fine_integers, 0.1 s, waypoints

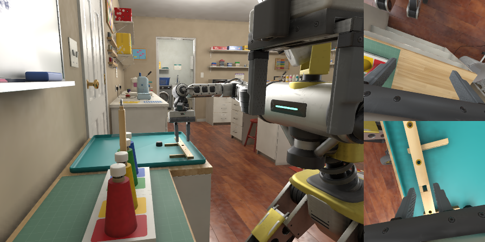R 236 -451 52, 3 24 -97, 99 -12 0, 36. L 340 253 269, 0 0 -100, 0 100 0, 110. Base. Camera 535 459 304, -30 -94 -18, -95 31 0
23647,-45095,5246,-22211,-19676,-2705,3620,34013,25280,26879,4,-31414,-7,11000,0,0,0

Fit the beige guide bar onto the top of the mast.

23585,-44924,3387,-22215,-19667,-2707,3620,34082,25207,26840,3,-31416,-8,11000,-29,15,-2
